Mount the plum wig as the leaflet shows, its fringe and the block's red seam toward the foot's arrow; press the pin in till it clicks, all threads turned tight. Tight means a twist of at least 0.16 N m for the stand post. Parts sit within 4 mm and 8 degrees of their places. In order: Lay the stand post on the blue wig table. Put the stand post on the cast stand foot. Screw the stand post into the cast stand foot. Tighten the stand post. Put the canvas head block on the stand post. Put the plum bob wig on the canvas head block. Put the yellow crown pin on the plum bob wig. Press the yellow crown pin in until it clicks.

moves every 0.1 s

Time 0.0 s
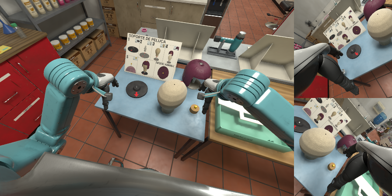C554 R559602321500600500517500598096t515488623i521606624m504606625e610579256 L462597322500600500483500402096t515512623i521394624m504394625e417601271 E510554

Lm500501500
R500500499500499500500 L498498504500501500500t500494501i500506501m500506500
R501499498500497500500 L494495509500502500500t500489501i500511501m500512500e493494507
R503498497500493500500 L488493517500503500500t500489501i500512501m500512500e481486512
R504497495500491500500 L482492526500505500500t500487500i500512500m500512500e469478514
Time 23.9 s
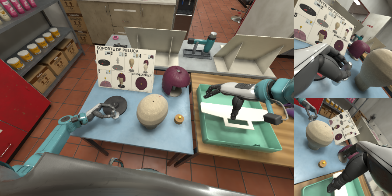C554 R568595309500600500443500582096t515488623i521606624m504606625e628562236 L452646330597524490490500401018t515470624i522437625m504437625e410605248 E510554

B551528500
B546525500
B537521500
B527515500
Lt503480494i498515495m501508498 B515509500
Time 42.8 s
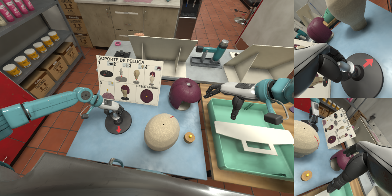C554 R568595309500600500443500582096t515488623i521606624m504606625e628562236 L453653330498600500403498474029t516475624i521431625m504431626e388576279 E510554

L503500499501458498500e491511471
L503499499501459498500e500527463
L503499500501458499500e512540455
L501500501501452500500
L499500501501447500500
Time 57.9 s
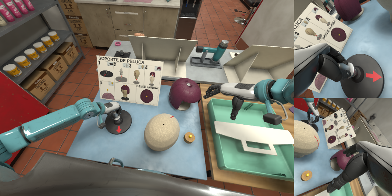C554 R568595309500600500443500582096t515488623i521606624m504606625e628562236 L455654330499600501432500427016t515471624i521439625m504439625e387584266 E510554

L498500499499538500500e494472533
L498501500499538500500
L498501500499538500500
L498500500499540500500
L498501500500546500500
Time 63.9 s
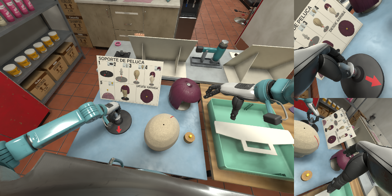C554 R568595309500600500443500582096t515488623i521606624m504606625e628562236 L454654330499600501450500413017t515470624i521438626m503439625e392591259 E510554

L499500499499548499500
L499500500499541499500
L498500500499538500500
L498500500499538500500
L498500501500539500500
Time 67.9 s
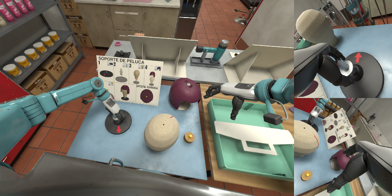C554 R568595309500600500443500582096t515488623i521606624m504606625e628562236 L454658330500600501416500554059t515490624i521416626m504416625e404579292 E510554

L499501500500498500500
hold
Lt500497500i500501500m500501500
Lt500493500i500504500m500505500
hold
Li500505500m500505500
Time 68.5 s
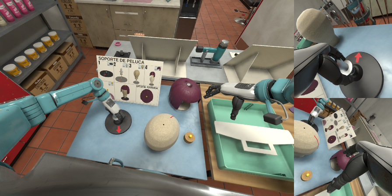C554 R568595309500600500443500582096t515488623i521606624m504606625e628562236 L454658330500600500416500554051t515485624i521419626m504419625e404579291 E510554

Lt500496500i500505500m500505500
Li500505500
Lt500497500i500506500m500504500
Lt500501500i500501500m500504501
Lm500504500
Lt501495499i500505499m500501500
Lt501487498i500510498m500503499
Lt501481496i500514497m500505498
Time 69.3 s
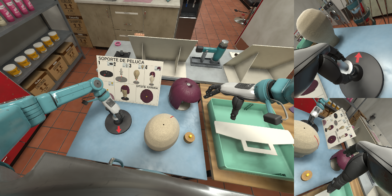C554 R568595309500600500443500582096t515488623i521606624m504606625e628562236 L454658330500600500416500554041t515481624i522425625m504426625e404579291 E510554

Lm500506498
Lt501482496i499514497m500507498
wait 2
L500500500500509500500
L500500500500518500500
L500500500500522500500
L500500500500522500500
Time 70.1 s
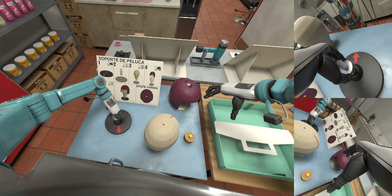C554 R568595309500600500443500582096t515488623i521606624m504606625e628562236 L454658330500600500428500569040t515481624i521425625m504426625e409579294 E510554

L500500500500522501500
L500500500500522501500
L500500500500522500500
L500500500500522500500
L500500500500522501500
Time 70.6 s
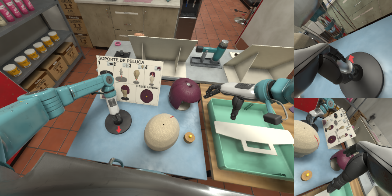C554 R568595309500600500443500582096t515488623i521606624m504606625e628562236 L454658330501600500461500592040t516481624i521425625m504426625e418578299 E510554

L500500500500522501500
L500500500500522500500
L499500500500522500500t497482497m501505499e513495507
L500500500500522501500
L500500500500522501500
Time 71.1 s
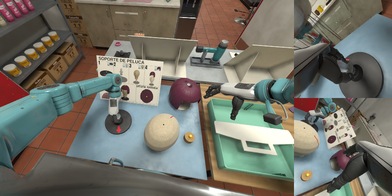C554 R568595309500600500443500582096t515488623i521606624m504606625e628562236 L454658330500600500499500600040t519481624i520425625m504427625e425577303 E510554

L500500500500523500500t494482496
L500500500500521500500
L500500500500514500500
hold
L503501500t492482495i500511498
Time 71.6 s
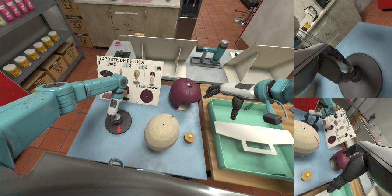C554 R568595309500600500443500582096t515488623i521606624m504606625e628562236 L453658330500600500526500597039t519480625i521427625m504426625e428576304 E510554

hold
hold
Lt495491498i500506499m500503499
Lt500500501i500501500m500501500
Lt500501500i500499500m500499500
Lt500502500i500499500m500498500
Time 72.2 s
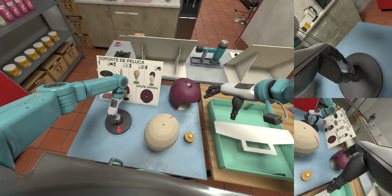C554 R568595309500600500443500582096t515488623i521606624m504606625e628562236 L454658330500600500526500596042t520482625i521425625m504425625e429576304 E510554

Lt499502500i500498500m500497500
Lt499502500i500498500m500497500
Lt498508500i500492500m500493500
Lt497507500i500490500
Lt497505500i500494500
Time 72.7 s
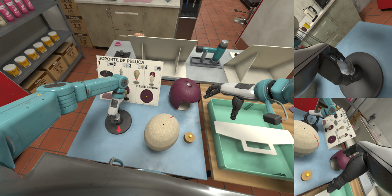C554 R568595309500600500443500582096t515488623i521606624m504606625e628562236 L454658330500600500527500596058t518489625i521416625m504418625e429576304 E510554

Lt497502500i500499500
hold
hold
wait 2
L500500500500485500500
L500500499500470500500
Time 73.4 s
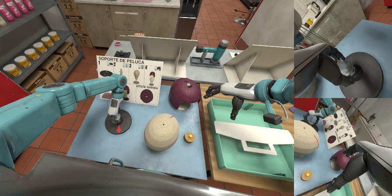C554 R568595309500600500443500582096t515488623i521606624m504606625e628562236 L454658330500600500513500599059t516490625i521416625m504417625e428577303 E510554

L499500499500463500500
L499500500500464500500
L500500501500471500500
L500500500500478499500e484500495
L500500500500483499500
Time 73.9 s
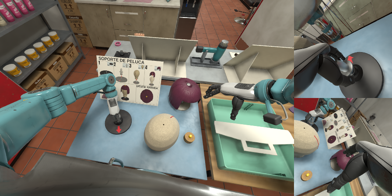C554 R568595309500600500443500582096t515488623i521606624m504606625e628562236 L454658330500600500461500592059t516490625i521416625m504417625e419578300 E510554

L500500500500485500500
L500500500500489500500
L500500500500493499500
hold
L500500500500499500500
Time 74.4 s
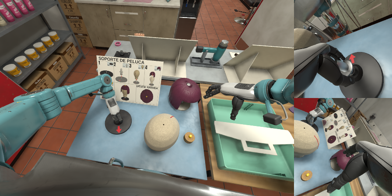C554 R568595309500600500443500582096t515488623i521606624m504606625e628562236 L454658330500600500448500585059t516490625i521416625m504417625e415578298 E510554

L500500500
Lt500495500i500505500m500505500
hold
Li500505500m500505500
Lt500496500i500505500m500505500
Lt499496500i500505500m500505500
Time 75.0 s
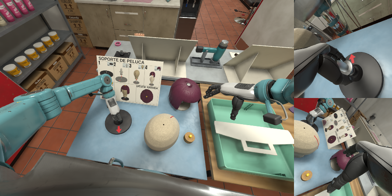C554 R568595309500600500443500582096t515488623i521606624m504606625e628562236 L454658330500600500448500585048t516486625i521422625m504422625e415578298 E510554

Lt499496500i500505500m500505500
Lt500496500i500499500m500505500
Lt500499500i500501500m500501500
Lt501492498i500505499m500502499
Lt501485497i500510498m500504498
Lt501481496i500512498m500506498
Lt501483497m501507498
Lt501482496i499512498m501507498
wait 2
L500500500500509500500
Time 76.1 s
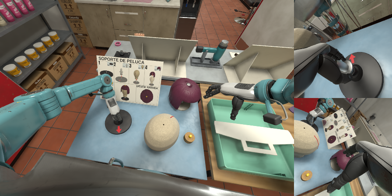C554 R568595309500600500443500582096t515488623i521606624m504606625e628562236 L454658330500600500448500585040t516481624i521425625m504426625e415578298 E510554

L500500500500517500500
L500500500500521500500
L500500500500522500500
L499500499500523501500t496483497i501513498m500506499
L500500500500522501500
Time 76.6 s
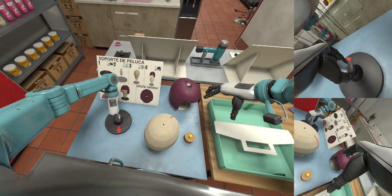C554 R568595309500600500443500582096t515488623i521606624m504606625e628562236 L454658330500600500480500598039t521481624i520426625m504427625e423578301 E510554

L501500500500522500500t493483497
L502501500500522500500
L503501500500523500500t490484496i500510498m501507498
L503500500500522500500
L505500500500514499500
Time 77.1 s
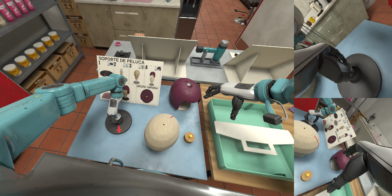C554 R568595309500600500443500582096t515488623i521606624m504606625e628562236 L453658330499600500518500598036t521479624i522429625m503426625e428577303 E510554

Lt489485496i499507499m501508498
Li499504499
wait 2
Lt497493499i500501500m501505499
Lt501500500i500500501m500501500
Lt500501500i500499500m500499500
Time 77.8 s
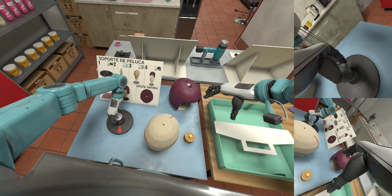C554 R568595309500600500443500582096t515488623i521606624m504606625e628562236 L454658330499600500523500597036t517480624i521432625m504425625e429577303 E510554

Lt500501500i500498500m500498500
Lt499502500i500498500m500497500
Lt499502500i500497500m500497500
Lt498509500i500488501m500492500
Lt497511500i500484500
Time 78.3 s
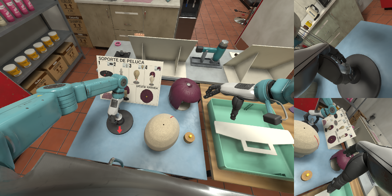C554 R568595309500600500443500582096t515488623i521606624m504606625e628562236 L454658330500600500523500597049t516485624i521424625m504419625e429577303 E510554

Lt498509500i500489500m500496500
Lt499503500i500496500m500499500
hold
hold
Lt500499500
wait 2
R499501499500501501500t500505501i500495501m500495500 L503493500t500502500i500498500m500497500
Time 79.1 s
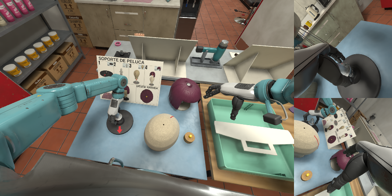C554 R568595309500600500443500582096t515488623i521606624m504606625e628562236 L454658330500600500523500597059t515490624i521416625m504416625e429577303 E510554

R498501499499502501500 L507487499501499500500e493493504
R498502499499503501500i500495501m500495500 L507484499501494500500i500498500
R497502499499503502500t500505500i500496500m500495500 L505485499500488500500
R497503498498503503500t500505501i500497501m500499500 L502487500499484499500
R496503497498504503500t500514502i500492501m500496500 L501489500499482499500
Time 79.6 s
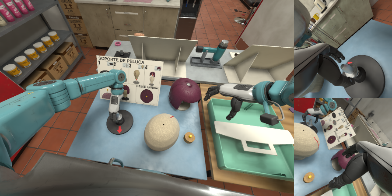C554 R567597308496600498448500585087t515497625i521598626m504599625e628563235 L457650330500600500505500600063t515492624i521414625m504414625e424574304 E510554

R495504497498506503500t500503500i500499500m500499500 L500490500500481500500
R495504497498506503500t500509501i500495500m500496500 L500489499500481500500
R495504497497506504500t500494499i500503499m500499500 L500489500500481500500
R494504497497506504500 L500490500500481499500
R494505497497507504500t500493499m500501500 L500490500500481499500
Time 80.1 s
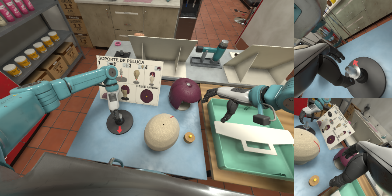C554 R564599307490599494458501591083t515498625i521596626m504597625e627564235 L457644330500600500471500596063t515492624i521414625m504414625e415573302 E510554

R494506496497507504500i500502500 L500490500500481500500
R494505496497507504500 L501490500499481500500
R494505496497507504500 L501490499499481500500t500503500i500497500m500498500e483496494
R494505496497507505500 L503491498498481499500t500508500i500492500m500492500e484496494
R494505496497507505500 L505491497497481499500t500511500i500489500m500489500
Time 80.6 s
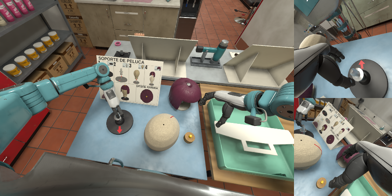C554 R560601304481598491470503595086t515497625i521598626m504597625e627567234 L458639329500600498440501580072t515497625i521409626m504409625e407572298 E510554

R494505496497507504500 L508492495495481499500
R494506496496507504500 L509493495494481500500
R494506496496508504500 L510494494494482500500
R494506496497508504500 L511494494494482499500
R494505496497507504500 L511493494493482499500
